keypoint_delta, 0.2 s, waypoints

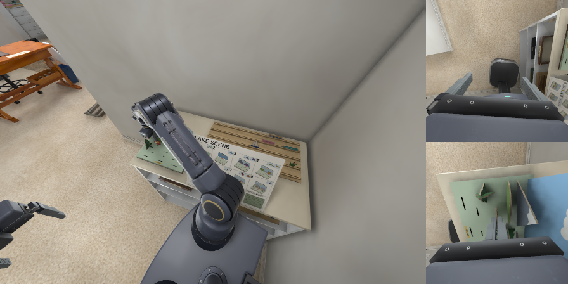R -352 675 554, 0 100 0, 34 0 94, 2. L -458 436 34, 0 100 0, 53 0 85, 110. Base. Head -58 52. Camera 1589, 0 79 62, 100 0 0

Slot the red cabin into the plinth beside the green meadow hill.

R501511500500500504497500495 L500500500 B500500500
